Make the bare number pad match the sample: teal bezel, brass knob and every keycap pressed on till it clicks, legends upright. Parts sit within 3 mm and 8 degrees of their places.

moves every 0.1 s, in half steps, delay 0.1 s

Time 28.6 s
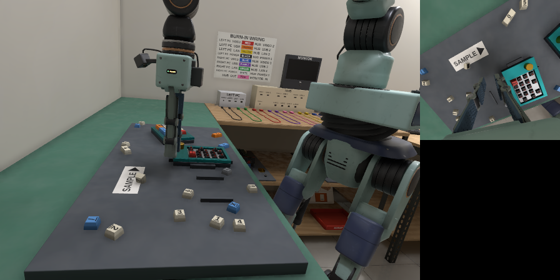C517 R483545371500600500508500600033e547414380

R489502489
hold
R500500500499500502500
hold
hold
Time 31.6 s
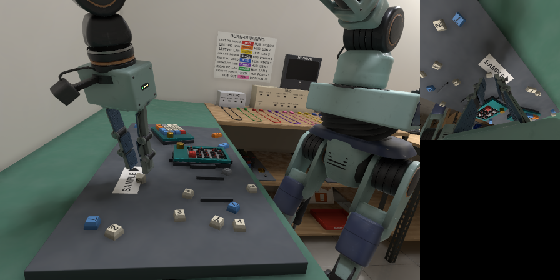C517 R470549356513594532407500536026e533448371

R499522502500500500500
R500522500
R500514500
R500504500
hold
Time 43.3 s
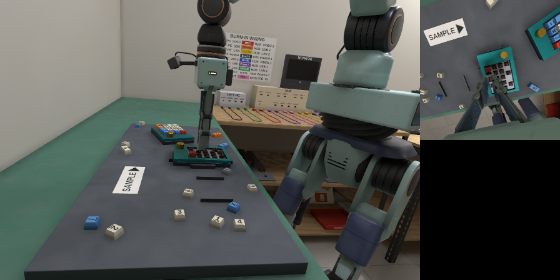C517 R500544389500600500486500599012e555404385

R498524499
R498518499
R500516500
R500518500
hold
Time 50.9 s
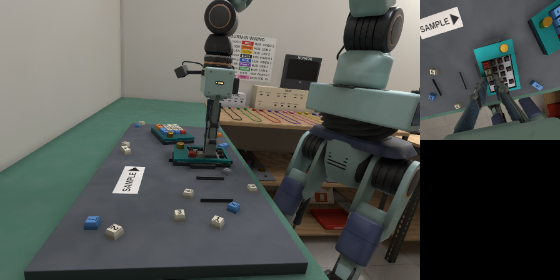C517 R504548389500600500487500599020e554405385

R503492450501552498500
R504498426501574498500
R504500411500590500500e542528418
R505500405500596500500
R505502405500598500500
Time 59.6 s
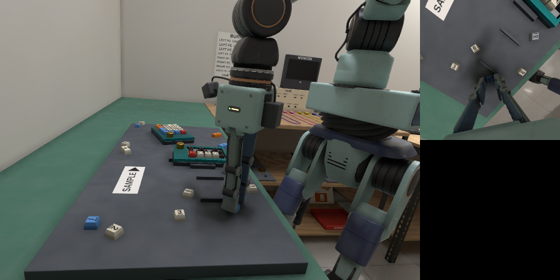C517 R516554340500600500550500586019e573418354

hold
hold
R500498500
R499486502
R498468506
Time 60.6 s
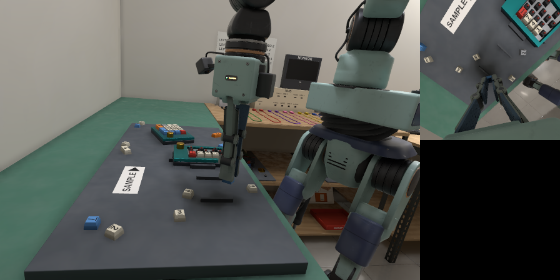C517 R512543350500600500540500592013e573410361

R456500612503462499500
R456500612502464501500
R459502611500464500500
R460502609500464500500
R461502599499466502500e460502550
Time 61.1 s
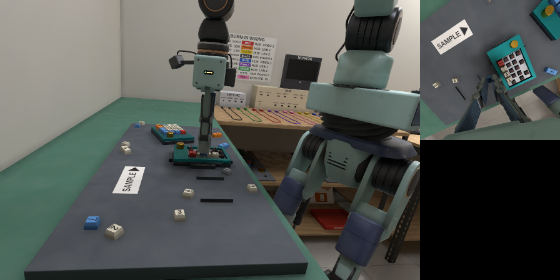C517 R500543380501600500506500600013e558406378

R470504572501474503500e470504535
R481504546502484501500
R491502522
hold
hold
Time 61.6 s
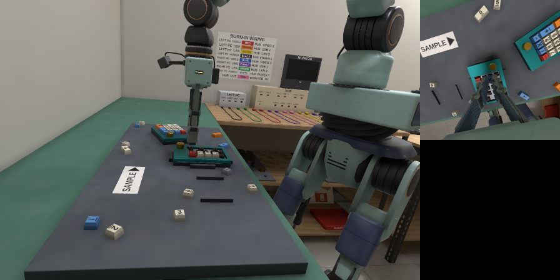C517 R493544398501600500487500599013e550407387

hold
R500512500500498500500
R500522500
R500524500
R500520500
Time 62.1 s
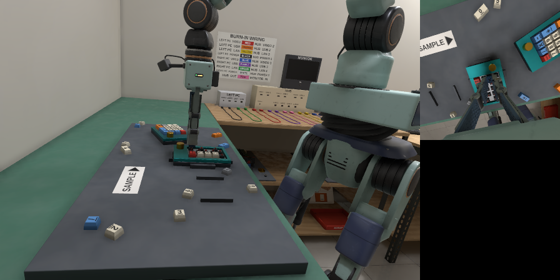C517 R493546398500600500486500599013e549408387

R500518500
R500516500
R500518500
hold
hold
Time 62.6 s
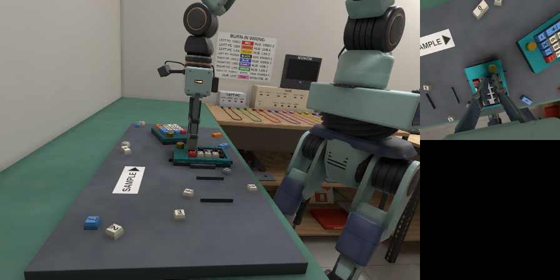C517 R493549398500600500486500599013e547410387

R500508500
R500500500500500500510
R500498500500500500507
hold
hold
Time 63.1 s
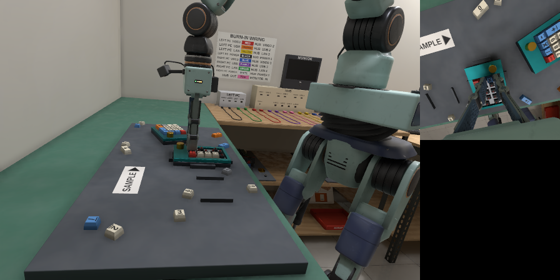C517 R493549398500600500486500599020e547409387

R500498500
R500490500
R503480497500496500506
R512480486500482500500
R527486472500464500500
R544494451500442500500
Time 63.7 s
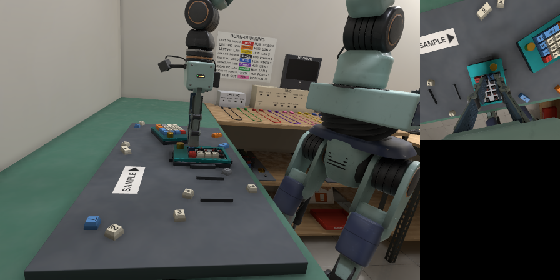C517 R494546397500600500480500598026e550407388

R558498433500422500500
R565500425500408500500
R569500422500404500500
R568502424500406500500e532486485
R567504426500408500500
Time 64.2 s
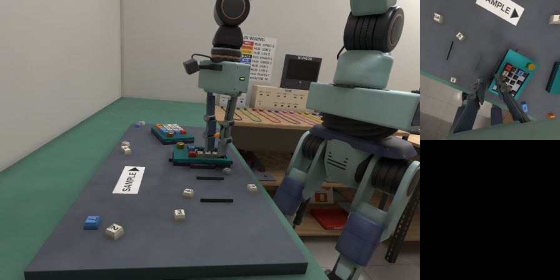C517 R510545379500600500419500559026e558401387

R565512427500412500500
R558518433500418500500
R543520453501440498500
R525516471500464500500
R512508486498484499500
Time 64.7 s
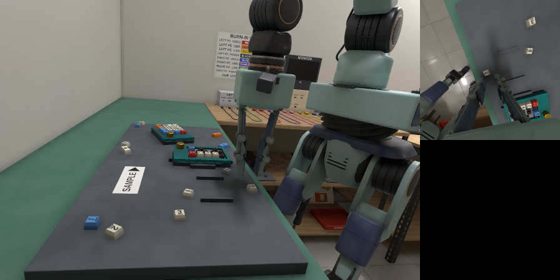C517 R526548361500600501401500487026e563400382

hold
hold
R500500500500500500500
R500500500
R498502499
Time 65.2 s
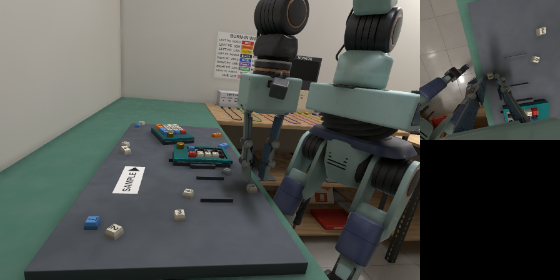C517 R527549359500600500402500479026e563401381

R497514497
R498524495
R497522497
R498514499500500500474
R500506500
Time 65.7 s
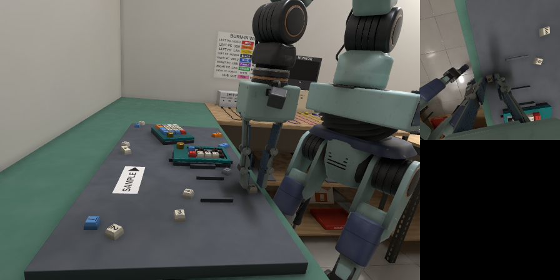C517 R527553358500600500402500479026e560403379

hold
hold
hold
hold
R500498500500502500500
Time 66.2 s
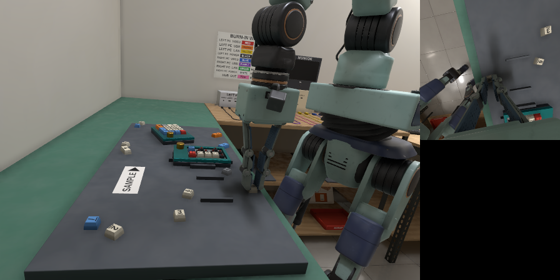C517 R527554358500600500402500479014e560404379

R499484502500504500500
R496466505500512500500
R489456515500536500500
R482458527500562500500
R474474537501584498500
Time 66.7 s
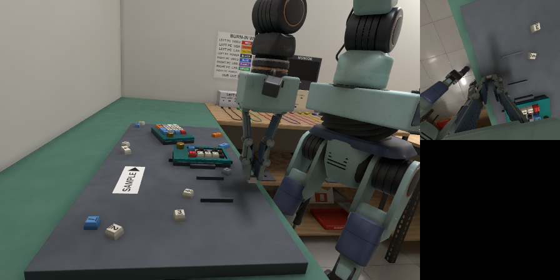C517 R526548360499600500400499492014e563400382

R470490542501598498500
R467500543500602500500e499506487
R466502545500606500500e498508484
R468500545500606500500e495512485
R466500545502604501500
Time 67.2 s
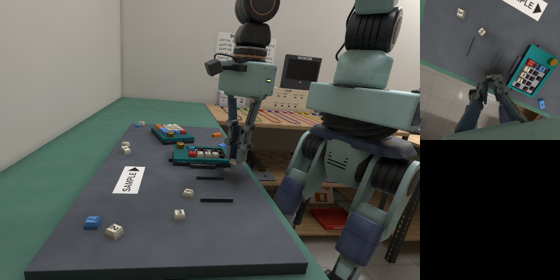C517 R518544371500600500432500574014e564400381

R466500546502606501500
R466500545500604500500
R468500545500604500500
R466500546500606500500
R467502543500604500500
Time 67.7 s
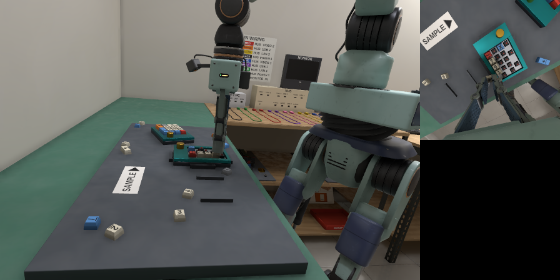C517 R508544385500600500535500594014e561405376

R468502545500604500500e487528475
R469500544502602501500
R469498539502596501500
R477500529500572500500
R485500522499546502500
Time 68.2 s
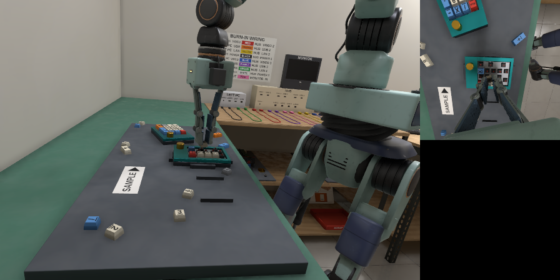C517 R500544395500600500594500535014e558411372

R494500510501520503500
R499500502500506500500
hold
hold
R503512499
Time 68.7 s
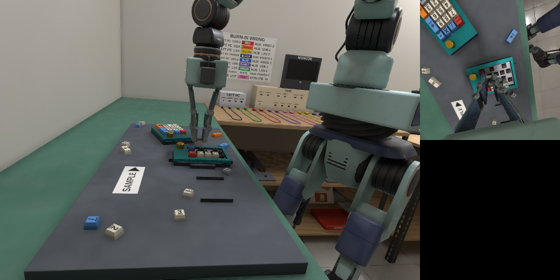C517 R498544398500600500599500514014e556413371

R503520497
R501520498
R500514500500500500510
R500508500500500500507
hold
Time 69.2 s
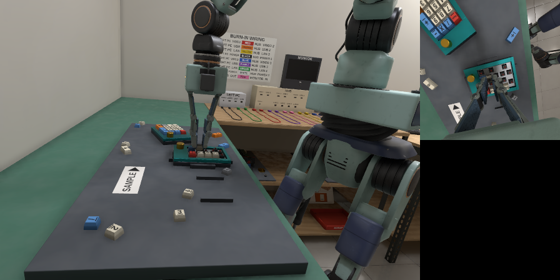C517 R498548398500600500599500514017e554415371

hold
hold
R499498502
R498496504
R499496502
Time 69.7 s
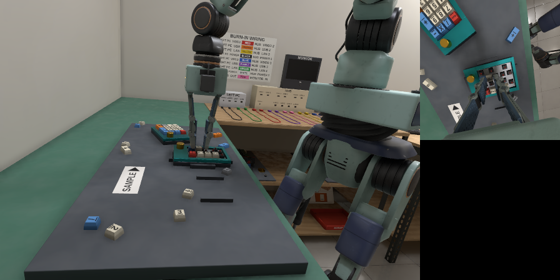C517 R498548398500600500599500514021e554415371

hold
hold
hold
R500500500500500500479
hold
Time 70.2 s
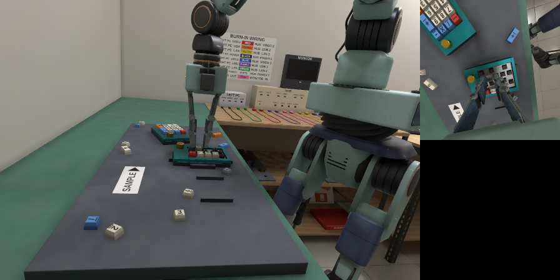C517 R498548398500600500599500514021e554414371

hold
hold
hold
hold
R500502500
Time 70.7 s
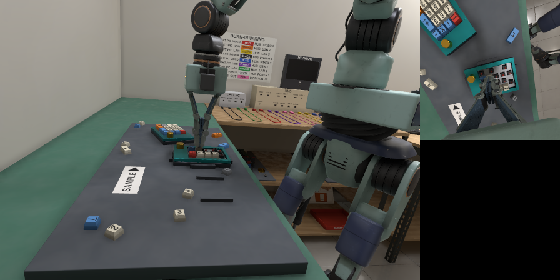C517 R498548398500600500599500514000e554414371

R500506500
R499512502
R499518502
R500516500
R500516500
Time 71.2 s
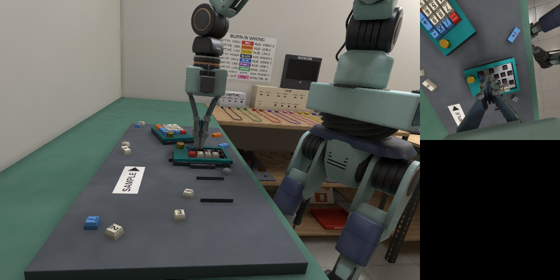C517 R498549398500600500599500514000e553415371

hold
hold
R500498500
R500484496500496500520
R498480473500482500500
R498488447500464500500
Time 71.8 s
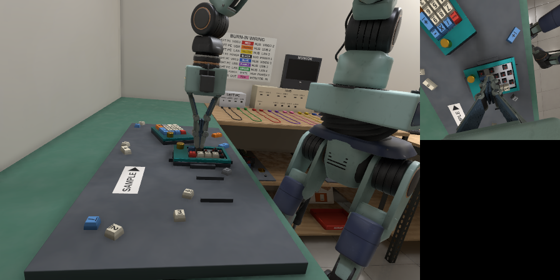C517 R498548398500600500599500515000e554414371

R496496414500442500500e524502473
R497498393500426500500e526506468
R497500380502418501500e523508471
R495502381500418500500e516510476
R495508381500420500500
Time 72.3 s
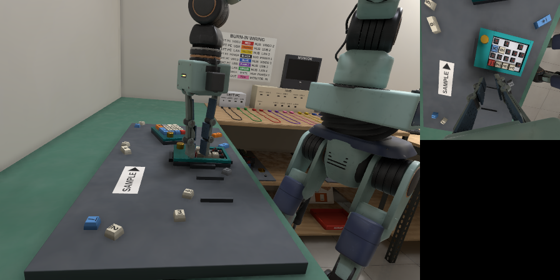C517 R497546374500600500576500565026e561414365

R496514390500426500500
R497516417497444501500
R498512447497464501500
R498506478497484501500
hold
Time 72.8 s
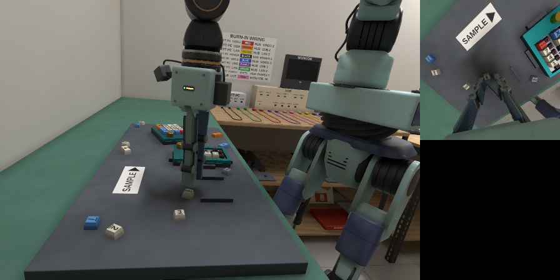C517 R497549349500600501527499596026e562420360

hold
R500500500500500500500
hold
R500504500
R498514499
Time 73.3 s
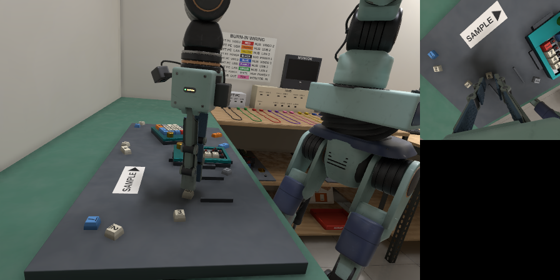C517 R496549348500600500524500597026e561420360

R498524499
R498522499
R499514502500500500474
hold
R500502500
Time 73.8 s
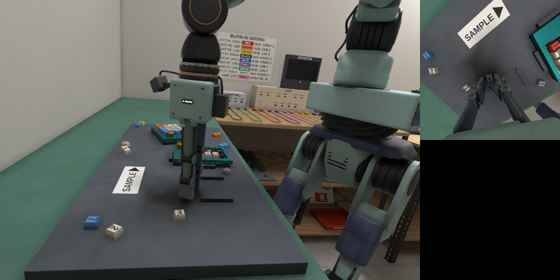C517 R496554348500600500524500597023e560423359

hold
hold
hold
R500498500
R501484503
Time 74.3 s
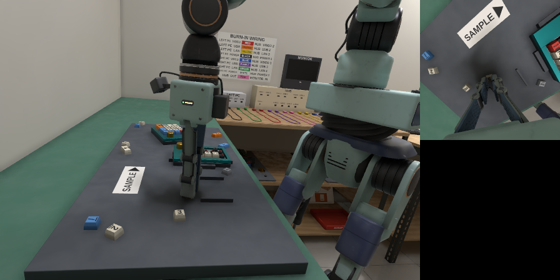C517 R496554348500600500524500597014e560423359

R501466507
R506454528500494500500
R509456556500488500500
R514472588500482500500
R516490608501476498500
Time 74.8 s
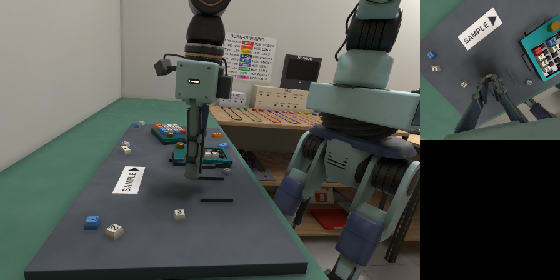C517 R497545355499600500520500598014e562415364

R517500622501472498500e480466559
R518502624501472498500
R520500621502474501500
R516500608502476501500
R513500583503482499500
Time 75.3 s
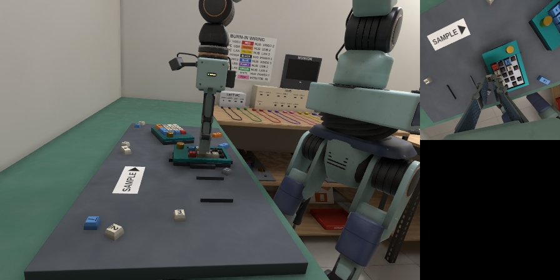C517 R501544386500600500496500600014e557405381

R507500551501490498500
R503500523
R501500507
R500500500502498501500
hold
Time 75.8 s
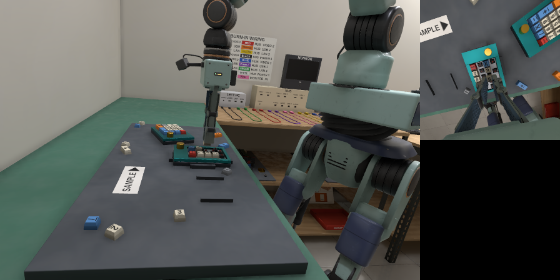C517 R503544399500600500487500599014e555402389

R500502500500500500500
R500512500
R498522499
R498524499
R500518500
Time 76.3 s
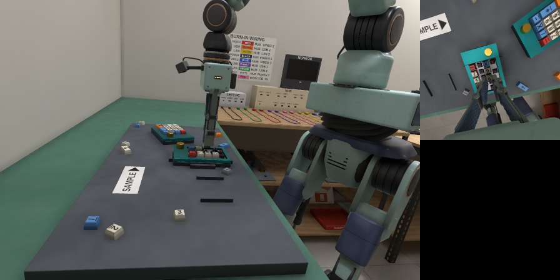C517 R503547399500600500486500599014e553404388

R500518500
R500518500
R500516500
hold
hold
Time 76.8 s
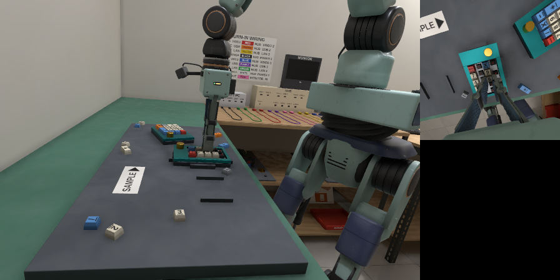C517 R503549399500600500486500599013e551405389

R500508500
R500500500501500498510
R500498500500500500507
hold
hold
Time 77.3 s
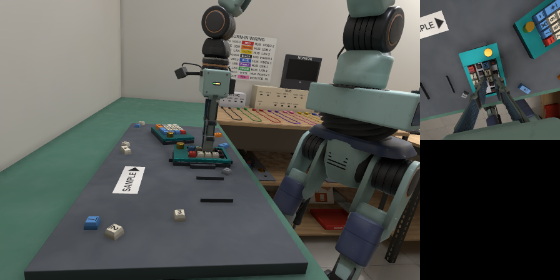C517 R503549399500600500486500599021e551405388

hold
R500492500
R500484496500502500505
R498484480500512500500
R494490456500526500500
R488496428501544498500
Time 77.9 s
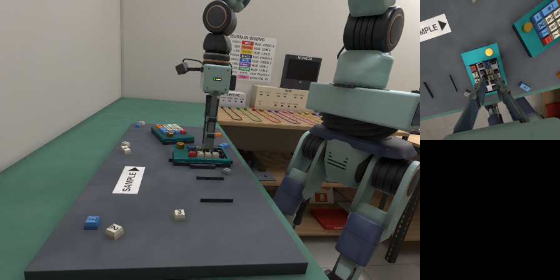C517 R503546397500600500490500599026e553404387

R487500406501558498500e526530422
R485500390500568500500e531538413
R484500385500572500500
R483500389500570500500
R483502389500570500500
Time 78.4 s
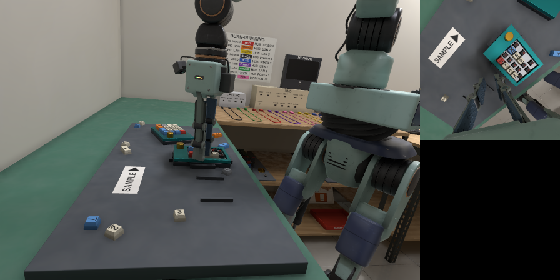C517 R500546372500600501543499590026e561412368

R483502385499572502500
R483502389497570501500
R485508394497568501500
R486514403500562500500
R489516426500546500500
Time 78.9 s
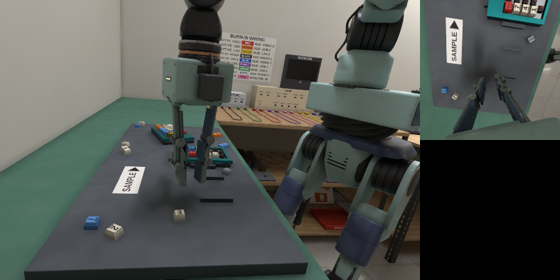C517 R496547342500600500589499546026e567426352

R492514456497528501500
R495506481497514501500
hold
hold
hold
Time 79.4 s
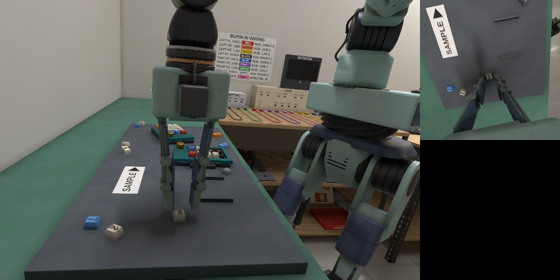C517 R494550330501600501597499523026e568434347

R497514501e500510496
R496526498e496518494
R498524499e496518494
R500514500499500502474e499508497
R500506500
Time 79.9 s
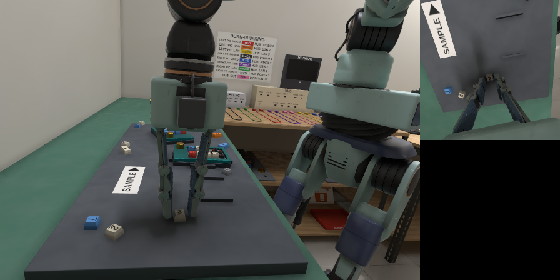C517 R494554330501600500597499523026e567437346

R500502500500500500500
hold
hold
hold
R500498500
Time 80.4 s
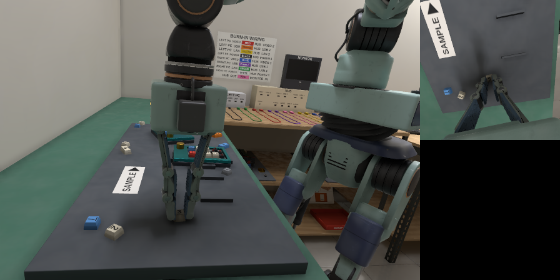C517 R494554330500600500597500523014e567437346

R500486500
R502470505500498500500
R506456522500486500500
R512454544500472500500
R517468574500456500500
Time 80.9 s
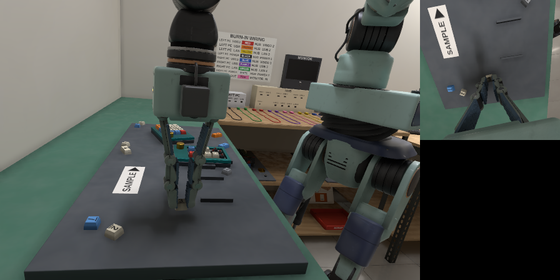C517 R494549332500600500596500527014e569432348

R521488597501442498500
R523498611501432498500
R525500612500430500500
R525500612502430501500e481452557
R523500611503432499500e478458558
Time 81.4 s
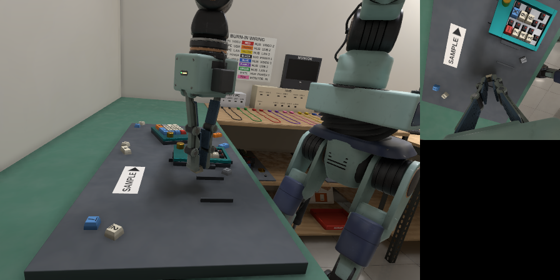C517 R499544358500600499568501573014e566415361

R524502614503430499500e474458569
R523500611502430501500e474462574
R524500609500432500500e475466576
R522500600501438498500e477472571
R515500573503454499500
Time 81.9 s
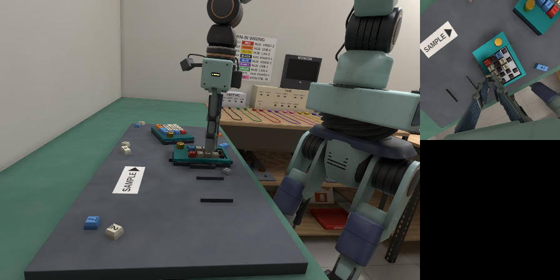C517 R506544388500600499511501599014e559404380

R510500545502472501500
R505500519502486501500
R501500507
hold
R500500500501500498500
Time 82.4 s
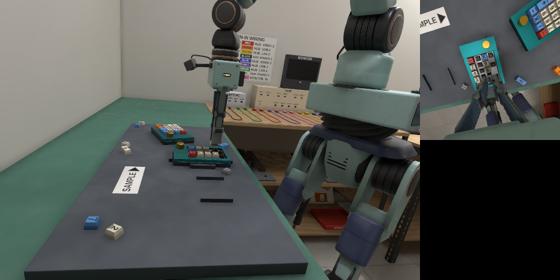C517 R508544400500600500486500599014e557401389

hold
R498500499
R498502499
R500512500
R500524500
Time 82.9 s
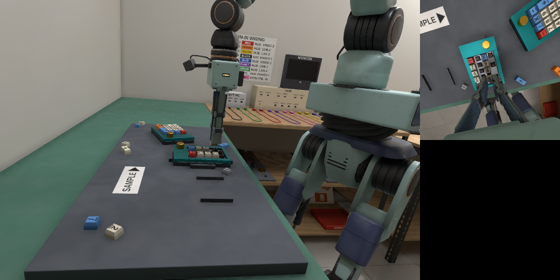C517 R508544400501600500486500599014e557401388

R498524499499500502500
R501518498
R502516501
R500518500
R500518500
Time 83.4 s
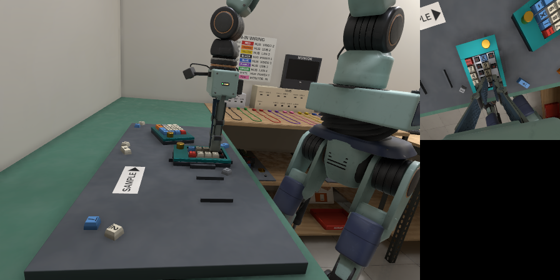C517 R508549400500600500486500599014e553403389

hold
hold
R500508500
R500500500501500498510
R500500500501500498507
hold
